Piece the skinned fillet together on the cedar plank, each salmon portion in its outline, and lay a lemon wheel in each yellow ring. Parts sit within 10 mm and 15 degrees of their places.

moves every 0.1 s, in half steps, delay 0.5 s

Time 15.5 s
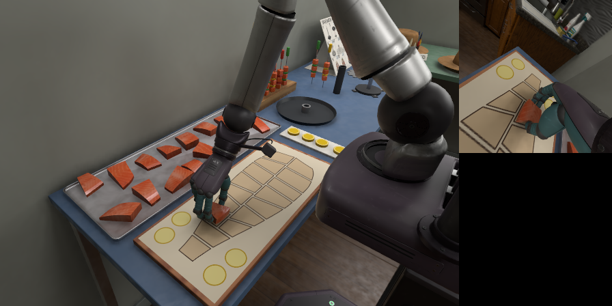C535 R493633379500600500440500420037t515519625i524571626m506571625r491540564l479539558e531497399

R504500500t500503500i500498500m500499500
R504498502t500498500i500503500m500504500r500500501
R504482502t500492500i500511500m500511500l500500501
R502460502t501490499i500514499m500514499r500500501
R491442507t501491499
R472434517500502500500m500505500
R437440539500506500500t500498500
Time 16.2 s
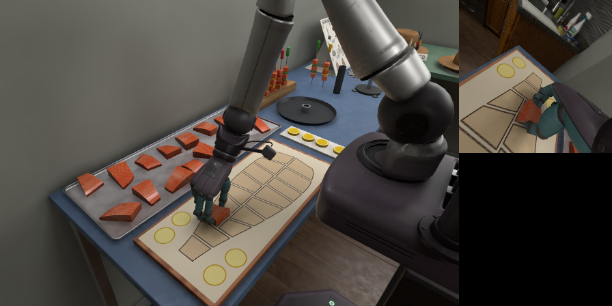C535 R493635379500600500440500420038t515519625i524571626m506571625r491540564l478539559e530498400

R403452557500510500500
R377470574500512500500
R366484581500514500500
R361494585500514500500
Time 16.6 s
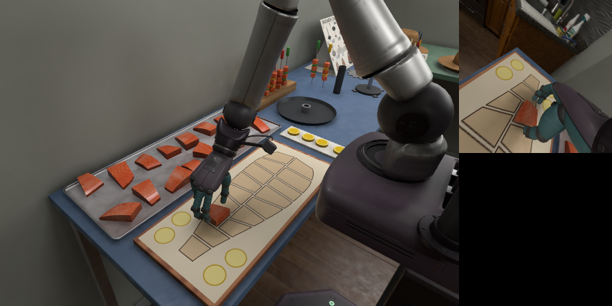C535 R493630380500600500440500420061t515509624i524585625m506584625r491540566l478539559e533494398

R359496585500514502500e440564517
R359498585500514502500e439574519
R359498585502512502500e437582521
R362502583502512502500e435594521
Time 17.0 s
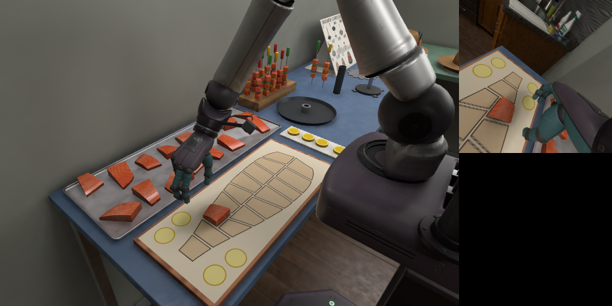C535 R479621388500600500437500423064t515507624i524586625m506586625r491540566l478539559e532493394

R366508581502512502500e437604523
R381520571500512502500e443612524
R405532558500510502500e453610525
R437536537
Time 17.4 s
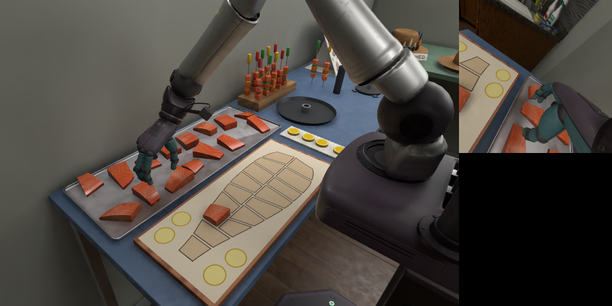C535 R455621402500600499431500428064t515507624i524586625m506586625r491540566l478539559e522503396

R465532522502504502500
R485520510
R495510506
hold
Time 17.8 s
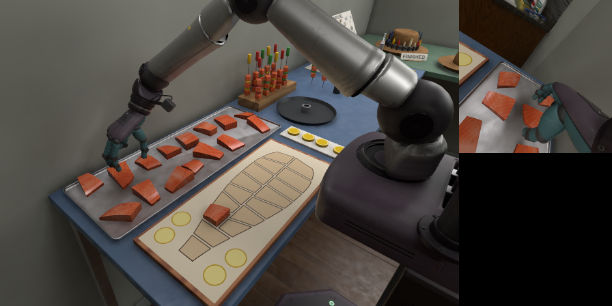C535 R432622415500600500426500433064t515507624i524586625m506586625r491540566l478539559e512519399

hold
hold
hold
R504520498
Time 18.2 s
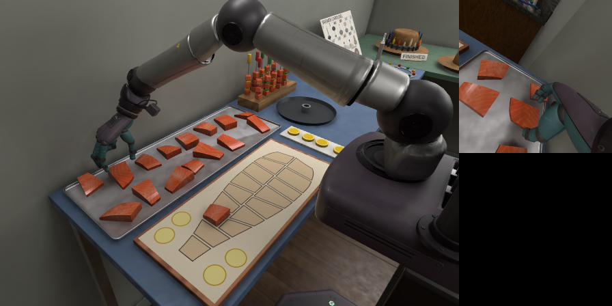C535 R424628420500600500424500435064t515507624i524586625m506586625r491540566l478539559e507531401

R504542498
R504552498
R502546500
R502530500
hold
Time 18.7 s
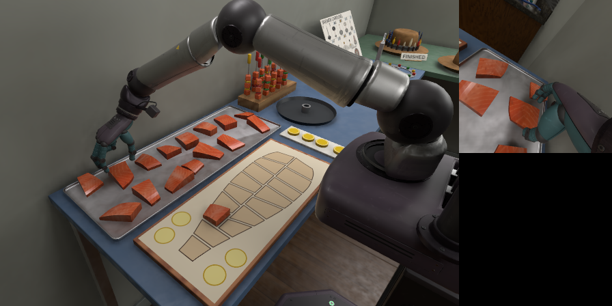C535 R423629420500600500424500435064t515507624i524586625m506586625r491540566l478539559e507532401

hold
hold
Rt500507500i500493500m500494500
Rt500502500i500498500m500499500
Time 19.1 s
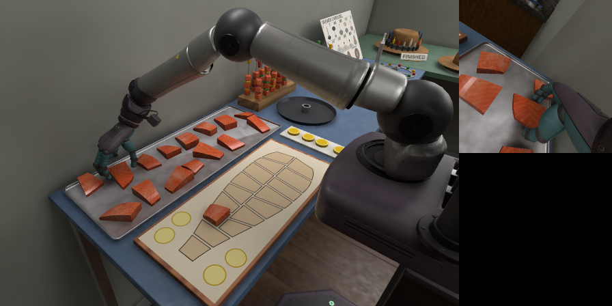C535 R423636420500600500424500435064t515507624i524586625m506586625r491540566l478539559e506536402

R504498500t500505500i499497500m500498500r499500499l501500499
Rt500504500i500495500m500495500r500500501l501500500
Rm500495500r500500501
Rt500504500i500495500m500495500
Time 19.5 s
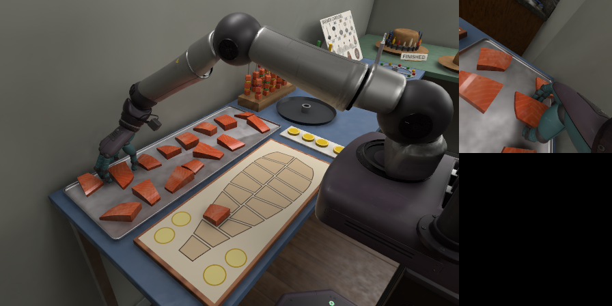C535 R423638420500600500424500435064t515508624i524586625m506586625r491540566l478539559e506538402

Rt500504500i500496500m500495500
Ri500496500m500495500
Rt500505500
hold
